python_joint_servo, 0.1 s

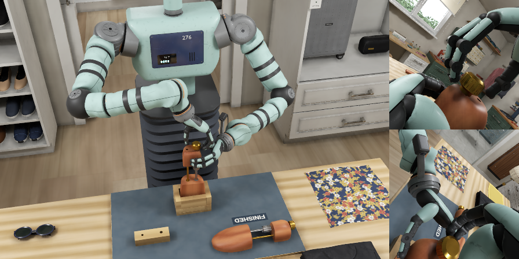R joints 69 35 -55 103 -132 91 157, 419 3 280, -2 -16 -99, 31 94 -16, 42, tips 12 12 104, 20 66 105, 6 67 105. L joints 19 35 -46 109 35 -6 92, 413 -10 231, -1 -100 -4, -100 1 -5, 50, tips 12 -8 104, 17 -71 105, 3 -71 105. Torso joints 436. Base. Camera 1423 -167 1153, -77 13 -62, 17 98 -1
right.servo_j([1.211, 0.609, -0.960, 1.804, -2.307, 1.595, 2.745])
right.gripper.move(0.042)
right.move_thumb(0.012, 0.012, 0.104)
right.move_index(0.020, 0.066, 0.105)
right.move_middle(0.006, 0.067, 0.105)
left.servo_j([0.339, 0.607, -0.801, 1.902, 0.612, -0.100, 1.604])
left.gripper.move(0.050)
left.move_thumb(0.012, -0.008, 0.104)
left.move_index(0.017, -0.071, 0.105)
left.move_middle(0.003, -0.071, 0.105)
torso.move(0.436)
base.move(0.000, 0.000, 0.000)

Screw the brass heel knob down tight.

right.servo_j([1.236, 0.614, -0.948, 1.807, -2.292, 1.617, 2.745])
right.gripper.move(0.041)
left.servo_j([0.338, 0.607, -0.800, 1.905, 0.614, -0.104, 1.606])
left.gripper.move(0.035)
left.move_thumb(0.014, -0.015, 0.104)
left.move_index(0.017, -0.067, 0.105)
left.move_middle(0.003, -0.068, 0.105)
